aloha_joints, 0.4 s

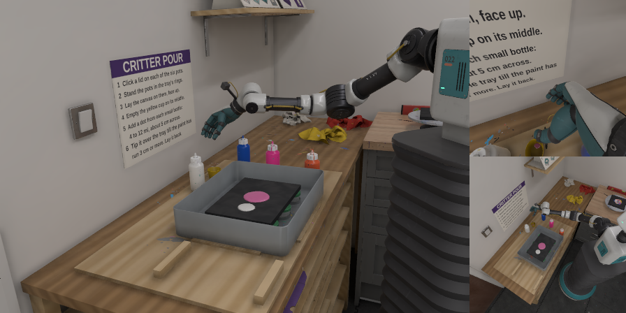R joints 19 53 68 30 -49 80, 518 -683 170, 59 17 -79, 22 -97 -5, 72, tips 15 4 124, 21 91 125, 4 90 125, -13 91 121, -27 91 109. Torso joints 445. Base. Camera 847 756 568, -27 -91 -32, -95 30 -4
[0.332, 0.917, 1.183, 0.518, -0.853, 1.400, 0.75, 0.015, 0.004, 0.124, 0.021, 0.091, 0.125, 0.004, 0.090, 0.125, -0.013, 0.091, 0.121, -0.027, 0.091, 0.109, 0.445, 0.000, 0.000, 0.000]

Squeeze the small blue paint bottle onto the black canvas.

[0.225, 0.963, 1.316, 0.261, -1.243, 1.864, 0.75, 0.015, 0.003, 0.124, 0.021, 0.091, 0.125, 0.004, 0.091, 0.125, -0.013, 0.091, 0.121, -0.028, 0.093, 0.108, 0.445, 0.000, 0.000, 0.000]
